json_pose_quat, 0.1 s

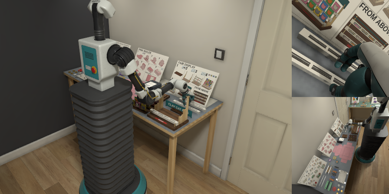R 554 -314 848, 0 0 -100, 100 -10 0, 33, tips 15 23 125, 24 71 126, 6 71 125, -10 40 66, -22 40 59. Base. Camera -944 -1170 1798, 67 57 -47, 65 -76 0
{"arm": {"position": [0.554, -0.314, 0.848], "rotation": [0.002, 0.740, 0.672, 0.000], "gripper": 0.033, "thumb": [0.015, 0.023, 0.125], "index": [0.024, 0.071, 0.126], "middle": [0.006, 0.071, 0.125], "ring": [-0.010, 0.040, 0.066], "little": [-0.022, 0.040, 0.059]}, "base": [0.000, 0.000, 0.000]}

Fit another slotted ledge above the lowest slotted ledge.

{"arm": {"position": [0.554, -0.314, 0.844], "ring": [-0.010, 0.040, 0.065], "little": [-0.021, 0.039, 0.059]}}
